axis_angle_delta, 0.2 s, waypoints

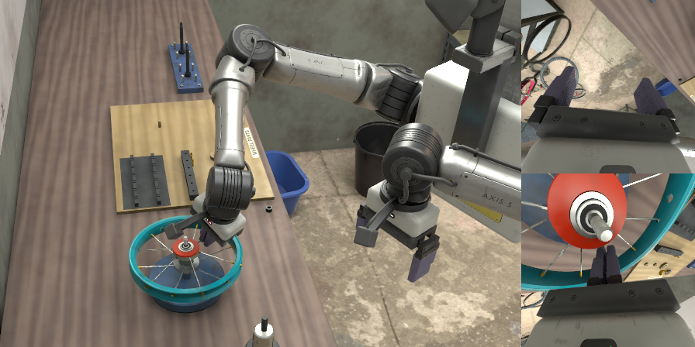R 562 -238 935, -4 -36 -93, 13 -93 36, 2. L 500 137 1140, 0 0 -100, 0 -100 0, 94. Base. Camera 1157 561 1830, -54 -60 -60, -77 64 5

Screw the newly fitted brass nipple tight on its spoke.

right position: -0.1 -0.2 0.0; rotation: 0.95 0.20 0.23 30.6; gripper: 0.0
left position: 0.0 -0.1 0.0
base: 0.0 0.0 0.0
